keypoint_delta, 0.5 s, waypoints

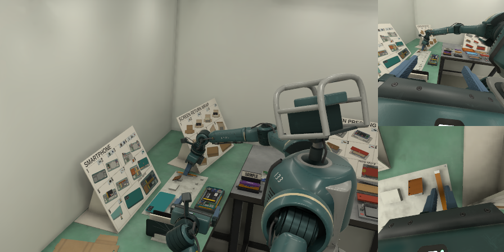R 42 912 1732, -33 94 11, 32 0 95, 20. L 72 682 1076, 27 10 96, 96 10 -28, 110. Base. Camera 936, 2 36 93, 100 -6 0

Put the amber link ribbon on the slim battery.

R500501500503499510496499489 B500500500
